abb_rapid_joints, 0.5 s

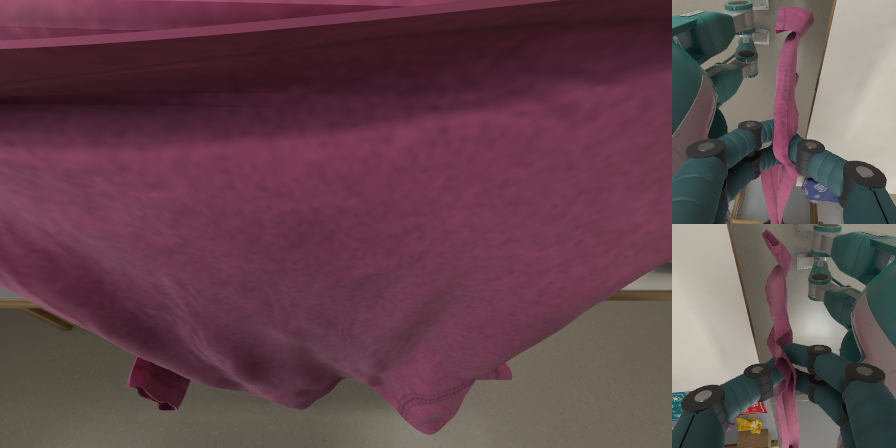R joints 96 87 -78 143 -65 59 72, 259 -135 1041, -5 41 -91, -100 -1 5, 0, tips 0 -5 142, 12 7 145, -12 8 145. L joints 106 91 -90 142 -62 55 65, 263 151 1044, -4 -42 -91, 100 -1 -4, 0, tips 0 5 143, 12 -7 146, -12 -7 145. Torso joints 489. Base. Head 0 45. Camera 189 0 1049, 71 0 -71, 0 -100 0
T_ROB_R: MoveAbsJ [96.5,87.0,-77.9,142.9,-65.2,58.5,71.8], vmax, fine, tool0;
T_ROB_R: g_MoveTo 0.0;
T_ROB_R: Set_thumb [0.0,-4.5,142.5];
T_ROB_R: Set_index [11.5,7.0,145.0];
T_ROB_R: Set_middle [-11.5,7.5,145.2];
T_ROB_L: MoveAbsJ [106.1,91.4,-90.1,142.5,-61.9,55.5,64.7], vmax, fine, tool0;
T_ROB_L: g_MoveTo 0.0;
T_ROB_L: Set_thumb [0.0,5.5,143.3];
T_ROB_L: Set_index [11.5,-6.5,145.8];
T_ROB_L: Set_middle [-11.5,-6.7,144.9];
Set_torso [489.1];
Set_base [0.0,0.0,0.0];
Set_head [0.1,45.1];

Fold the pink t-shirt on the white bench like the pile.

T_ROB_R: MoveAbsJ [95.3,86.4,-78.6,142.6,-66.2,58.1,71.5], vmax, fine, tool0;
T_ROB_R: Set_thumb [0.0,5.2,137.5];
T_ROB_R: Set_index [11.5,-1.9,141.0];
T_ROB_R: Set_middle [-11.5,-1.6,141.1];
T_ROB_L: MoveAbsJ [106.9,90.5,-93.0,142.5,-63.4,54.4,64.9], vmax, fine, tool0;
T_ROB_L: Set_thumb [0.0,-5.8,137.5];
T_ROB_L: Set_index [11.5,3.6,141.3];
T_ROB_L: Set_middle [-11.5,1.8,141.0];
Set_base [0.1,-0.2,0.0];
Set_head [0.1,45.0];
